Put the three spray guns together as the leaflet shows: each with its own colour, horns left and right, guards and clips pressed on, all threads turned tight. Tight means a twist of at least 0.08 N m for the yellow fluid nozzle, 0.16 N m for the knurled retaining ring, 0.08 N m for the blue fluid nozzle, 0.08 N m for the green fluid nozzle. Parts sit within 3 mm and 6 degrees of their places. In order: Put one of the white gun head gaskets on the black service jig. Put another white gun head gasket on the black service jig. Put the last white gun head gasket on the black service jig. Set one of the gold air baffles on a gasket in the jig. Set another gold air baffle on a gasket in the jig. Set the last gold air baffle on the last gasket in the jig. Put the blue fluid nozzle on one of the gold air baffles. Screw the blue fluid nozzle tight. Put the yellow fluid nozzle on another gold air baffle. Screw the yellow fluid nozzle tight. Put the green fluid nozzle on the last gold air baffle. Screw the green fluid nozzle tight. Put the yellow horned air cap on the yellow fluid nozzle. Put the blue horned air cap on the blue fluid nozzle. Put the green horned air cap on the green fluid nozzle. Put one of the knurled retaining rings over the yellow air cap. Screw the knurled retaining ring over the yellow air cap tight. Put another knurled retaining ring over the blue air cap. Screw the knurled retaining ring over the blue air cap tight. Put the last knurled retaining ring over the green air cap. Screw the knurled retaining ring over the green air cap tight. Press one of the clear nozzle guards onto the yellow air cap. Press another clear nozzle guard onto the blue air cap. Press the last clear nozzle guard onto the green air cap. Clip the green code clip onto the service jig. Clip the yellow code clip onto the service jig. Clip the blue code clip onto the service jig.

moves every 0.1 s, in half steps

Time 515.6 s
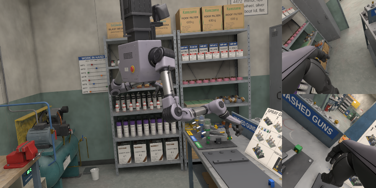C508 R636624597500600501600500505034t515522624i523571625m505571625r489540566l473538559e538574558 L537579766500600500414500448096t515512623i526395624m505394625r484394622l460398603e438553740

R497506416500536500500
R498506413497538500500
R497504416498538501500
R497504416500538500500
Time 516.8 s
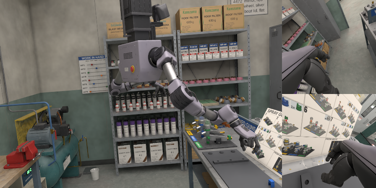C508 R634627541500600501569500428034t515522624i523571625m505571625r489540566l473538559e547548526 L537579766500600500414500448096t515512623i526395624m505394625r484394622l460398603e438553740

R499504414497536500500
R497504416498538501500
R498502413500538500500
R497502406500538500500
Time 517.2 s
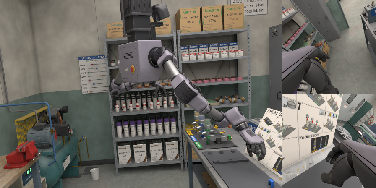C508 R634628521500600500547500411034t515522624i523571625m505571625r489540566l473538559e552541523 L537579766500600500414500448096t515512623i526395624m505394625r484394622l460398603e438553740

R496500401500538500500
R496500401498538501500
R498500400498538501500
R497502408500538500500
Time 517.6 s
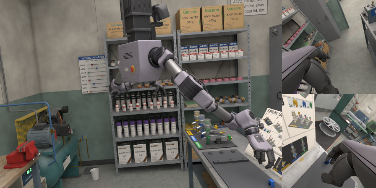C508 R633629500500600500519500402034t515522624i523571625m505571625r489540566l473538559e557537522 L537579766500600500414500448096t515512623i526395624m505394625r484394622l460398603e438553740

R498506423498536501500
R498510443497532500500
R499520470497520500500
R499524493
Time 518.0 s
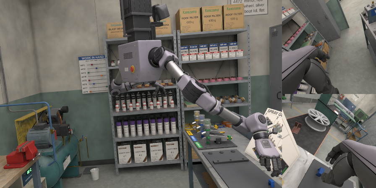C508 R633631486500600500496500400034t515522624i523571625m505571625r489540566l473538559e562544528 L537579766500600500414500448096t515512623i526395624m505394625r484394622l460398603e438553740

R498518504500500500500
R498506501
hold
hold
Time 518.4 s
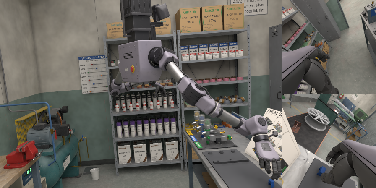C508 R633633486500600500496500400034t515522624i523571625m505571625r489540566l473538559e562546530 L537579766500600500414500448096t515512623i526395624m505394625r484394622l460398603e438553740

R500514500t500501500
R500528500t500503500i500499500m500499500
R500532500t501514497i500494499m500494498r500500498l500500499
R500528500498500501500t499500500i500501500m500501500r500500501l500499500
